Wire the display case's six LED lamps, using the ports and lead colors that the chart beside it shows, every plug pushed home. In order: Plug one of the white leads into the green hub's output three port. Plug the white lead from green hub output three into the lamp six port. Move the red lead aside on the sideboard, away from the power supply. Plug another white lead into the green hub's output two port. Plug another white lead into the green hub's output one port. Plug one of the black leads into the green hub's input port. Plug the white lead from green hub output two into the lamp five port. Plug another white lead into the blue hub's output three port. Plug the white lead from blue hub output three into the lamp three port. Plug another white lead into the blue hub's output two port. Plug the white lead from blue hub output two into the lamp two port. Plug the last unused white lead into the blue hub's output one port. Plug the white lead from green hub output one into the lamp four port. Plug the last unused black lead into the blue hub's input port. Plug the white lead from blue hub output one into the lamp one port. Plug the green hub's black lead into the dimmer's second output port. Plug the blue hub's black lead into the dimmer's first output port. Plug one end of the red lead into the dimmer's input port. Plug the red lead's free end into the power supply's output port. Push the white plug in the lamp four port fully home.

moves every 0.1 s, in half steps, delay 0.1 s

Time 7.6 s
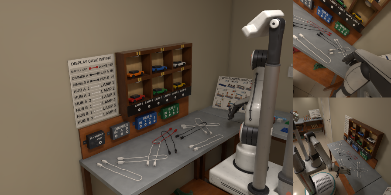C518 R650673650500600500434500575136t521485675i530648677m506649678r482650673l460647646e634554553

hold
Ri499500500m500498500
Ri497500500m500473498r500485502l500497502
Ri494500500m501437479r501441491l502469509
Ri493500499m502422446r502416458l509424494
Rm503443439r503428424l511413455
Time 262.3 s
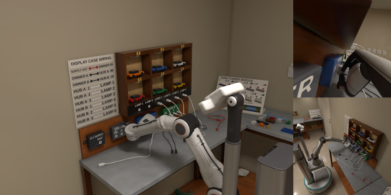C518 R493683664508567574562439549000t524552654i526581656m509564589r486561580l469560572e542626533

hold
R494498508
R492498510
R492500510
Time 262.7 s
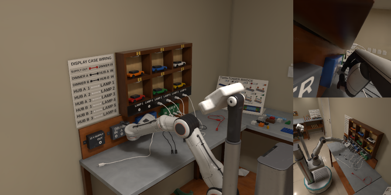C518 R493683664508567574562439549000t523552654i526581657m509564589r486561580l469560572e542626533

R494500508
hold
Rt505516493
hold
R496500507
Rt504512495i502487493
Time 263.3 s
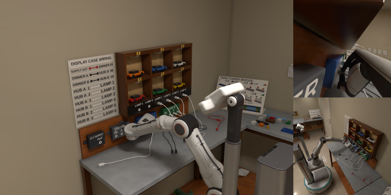C518 R492683665508567574562439549000t522552654i526581657m509564589r486561580l469560572e541627533

R499500502t502504498i501495498
R500500500t500499500i500501500
Rt500498500
Rt500498500i500502500
Rt500498500i500502500
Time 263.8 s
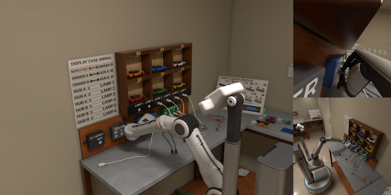C518 R492683665508567574562439549001t522551654i525583657m509564589r486561580l469560572e541627533

Rt500497500i500503500
Rt500498500i499503500
Rm500500501r500500501l500500501
Rt501499501m500499507r500500504l500499502
Rm500497510r500499506l501497507
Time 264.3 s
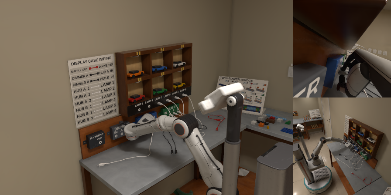C518 R492683665508567573562439549006t522548654i525587657m509564589r486561580l468560573e541627533

Rt501499501m500498511r500497510l502495507
Rt501500500m500500508l501498507
R507490486m500501506r500500504l500500504
R514478464r500500503l500501504
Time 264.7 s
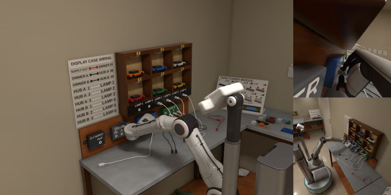C518 R492683665508567573562439549006t524547655i525587657m509561602r486558590l469555581e542626532

R526466440494500500500m499500503
R540460422479498497500
R552460417462496495500r500499502l501499501
R557466424453494493500
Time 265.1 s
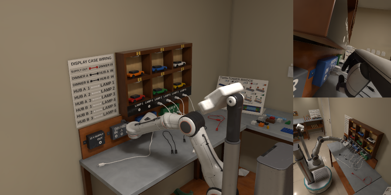C518 R499677650509574567560443556006t524547655i525587657m509561605r486558592l469556584e554616520

R562476435449492494500
R561484446448490496500
R560488452450486498500
R558490459452484499500
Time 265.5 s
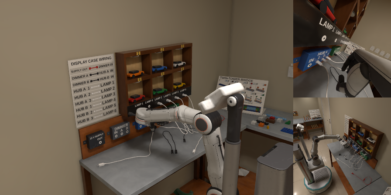C518 R512674636508593536553465577006t524547655i525587657m509561605r486557594l470555585e567611511

R557494463455482501500
R552498471459480502500
R552500477462480503500i501499500
R552504479462478505500
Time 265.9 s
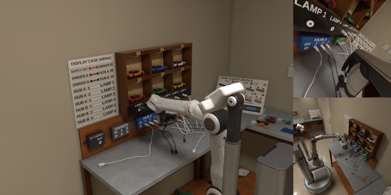C518 R523674627505600506541492591006t524547655i525587657m509561605r486557594l470555585e573610507

R549506482465474507500
R544510487469472508500
R543512489471470507500i499500499
R541514490473468509500
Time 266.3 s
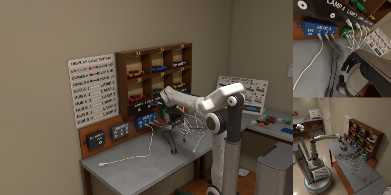C518 R534676622502598481521518596006t524547655i526587657m508561605r486557594l470555585e575610509

R539516490476468512500
R537516493477466514500
R537518493479464514500
R537518493483464515500
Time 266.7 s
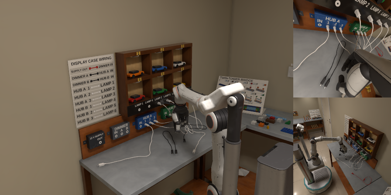C518 R542679619501593463494537593006t524547655i525587656m508562605r486557594l470555585e576611514

R535518493486464518500
R535520491486462520500
R537520491489462521500
R537520493491462523500
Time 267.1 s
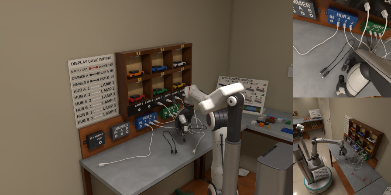C518 R549683617501589453463544582006t524547655i525587656m508562605r486557594l470555585e578612520

R535520493494462524500i501500500
R535522491495464528500
R534520489497464530500
R537522491501464531500
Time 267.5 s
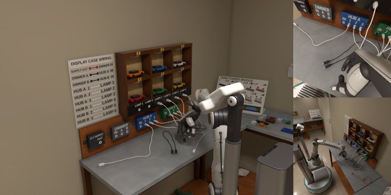C518 R557688616498586450433536565006t524547655i526587656m508562605r486557594l470555585e581615527

R537520491504468532500i499500500
R536522489504470532500
R531520490505474530500
R527518491506478525500
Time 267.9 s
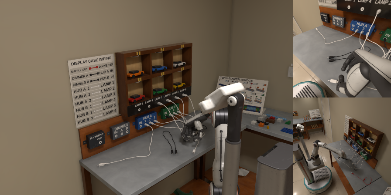C518 R564693614489587452413515547006t524547655i525587656m508562605r486557594l470555585e586617534

R521514493505484521500
R513510495502490516500
R509506496500494508500
R503502497500496502500
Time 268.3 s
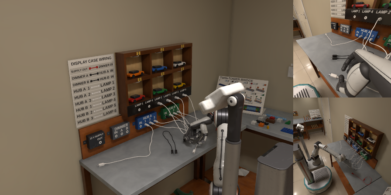C518 R568696613482587454407500537006t524547655i525587656m508562605r486557594l470555585e589619537

hold
hold
hold
hold
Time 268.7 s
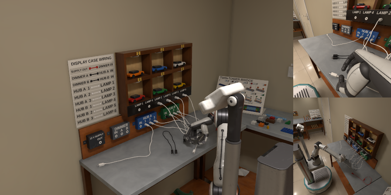C518 R568696613482587454407500536006t524547655i525587656m508562605r486557594l470555585e589619537

R500498498
hold
R499498496
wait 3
R495510487500498500500
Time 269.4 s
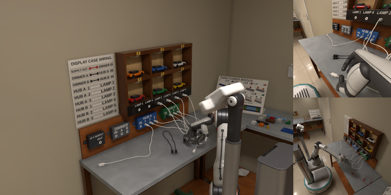C518 R568696613482587454407500536006t524547655i525587656m508562605r486557594l470555585e589619537

R489522474500496500500
R488526468500496502500
R488524470500496502500
R492522477
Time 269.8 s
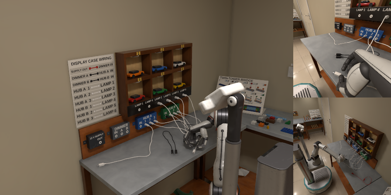C518 R566701607483587453406499534006t524547655i525587656m508562605r486557594l470555585e588618534

R495520487
R499514494
R499510496
hold
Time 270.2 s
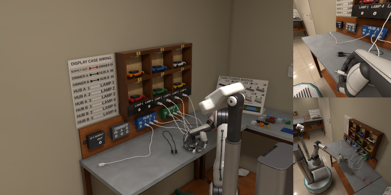C518 R565705605483586453406499533006t524547655i525587656m508562605r486557594l470555585e588618534

hold
Rt500502500i500497500
Rt500504500i500495500
hold
Rt500504500i500495500
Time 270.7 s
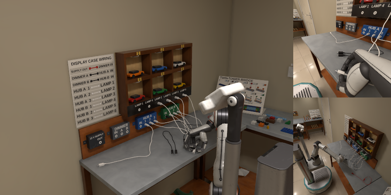C518 R565705605483587453406499533001t524550654i525584657m508561605r486557594l470555585e588618534

Rt500503500i501495500
R500500500t500500499i500498498
Rt501504497i501494496m500500497r500500497l500501497
Rt501508496i501492495m501500495r500500496l501500496
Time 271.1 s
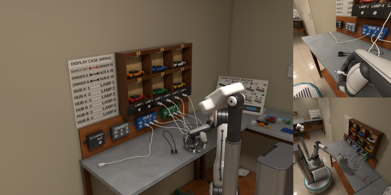C518 R565705606483587453406499533000t525551654i526582656m508561605r486557593l470555584e588618534

R500500498t501504498i501496498r500500496l501501496
Rt500503499m500500495r500500496l501501496
R500500498m500500495r500500496l501501496
R500502498r500500496
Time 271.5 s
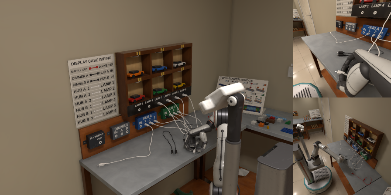C518 R565705606483587453406499533000t525551653i526581656m509562598r486557588l470556579e588618534

Ri500496499m500500496r500501496l500501497
R500500498t500504499i500495498m500500496r499501496l500501497
Rt500505498i501494497m500500496r499501496l500501497
Rt500507498i501493497m500501496r499501496l500501497
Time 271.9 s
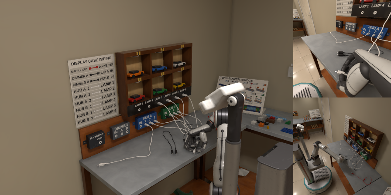C518 R565705606483587453406499533000t525552653i526581656m509562593r486558583l470558575e588618534

Rt501508497i502492496
Rt501509497i502491496m500502498r500502498l500501498
Rt501509496m500502498r500502499l500501499
R500496498t501511495i501489494m500501499r500502499
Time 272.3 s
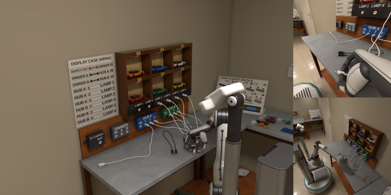C518 R565705606483587453406499533000t525552653i526581656m509564590r486560580l469559572e588618534

R500474498t502514493i502486492
R498444500t502513494i503487493
R497412503500506498500t501508497i501491496m500500499r499501499
R493392506500512498500t501506498i501493497
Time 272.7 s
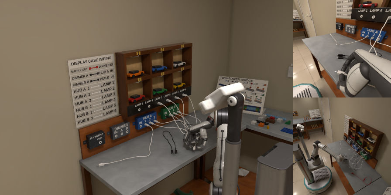C518 R565694606482587453406500535000t525552653i527581656m509564589r486561579l469559572e587616531

R492384508500518500500
R489380513498524500500t502508497i502491496
R485378516498530500500t502510496i502490495m500500501
R485378516500532500500t501512495i502488494
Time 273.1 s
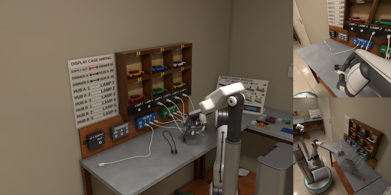C518 R562668609475587457414500551000t525552654i526581656m509564588r485561579l469559572e586613523

R485378516500532500500t502514494i503487493
R483376515502532500500t502515493i503485492
R481376513501534498500
R480378511501536496500t503516493i502484491
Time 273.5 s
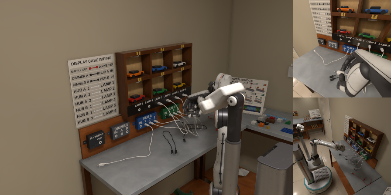C518 R558641613466587465430501571000t524552654i527581657m509564589r485561579l469559572e585612518

R478388512502540493500
R474398511502542493500
R472414511502546491500
R472434511501546489500
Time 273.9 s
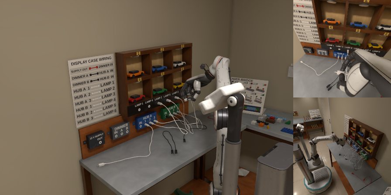C518 R553619616462589476455505589000t525553654i528581657m509564589r485561579l469559572e582611514

R470454512501546489500
R470470512503546489500
R470486512503546489500
R470498512503546489500
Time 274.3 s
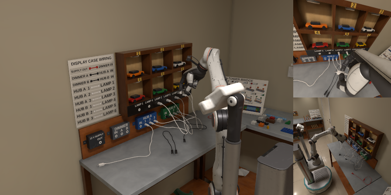C518 R546611619463592490489506599000t525553654i528581657m509564589r485561579l469559572e580610508

R470510514505542488500
R472516511507540488500
R472524511509540487500
R470530512512538489500
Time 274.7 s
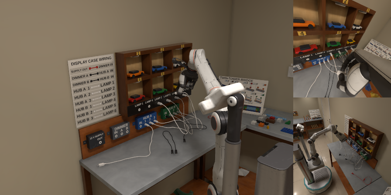C518 R540615623470595505521502598000t525553654i528581657m509564589r485561579l469559572e579609502

R470534512514534488500
R470538512516532488500
R470540512518530489500
R470542512520528491500
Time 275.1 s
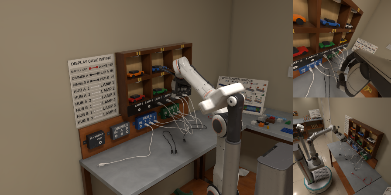C518 R534623627480595522544489589000t525553654i528581657m509564589r485561579l469559572e580609497

R470544512522526490500
R468548514525524492500
R467550514529520491500
R465548517529518493500
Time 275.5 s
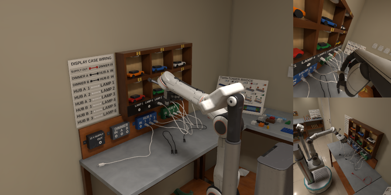C518 R528632631492590543558470575000t525553654i528581657m509564589r485561579l469559572e580609497

R460552522531516492500
R456554530533514494500
R445552543534510496500
R437546555530506497500
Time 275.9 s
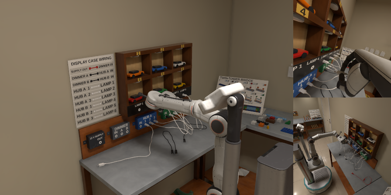C518 R518643638501577564564450559000t525553654i528581657m509564589r485561579l469559572e574610503

R438532559520504497500
R448516556510502498500t504515493
R464502544
R475498531
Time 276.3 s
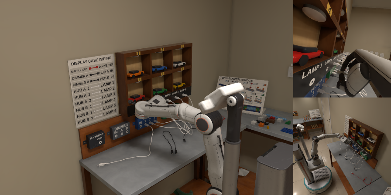C518 R506647650504571571564444553000t525553654i528581657m509564589r485561579l469559572e561613515

R489496515500498502500
hold
hold
Rt503512495i500487493m500500499
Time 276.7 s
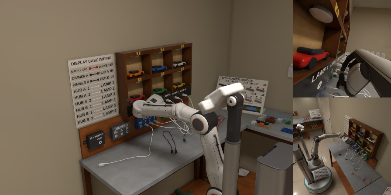C518 R504647652503571571564444553000t525553654i528581657m509564589r485561579l469559572e560614516

Rt503507497i499491495r500501499
Rt503506498i500492496
R504496499t502507497
R506496499i501493497
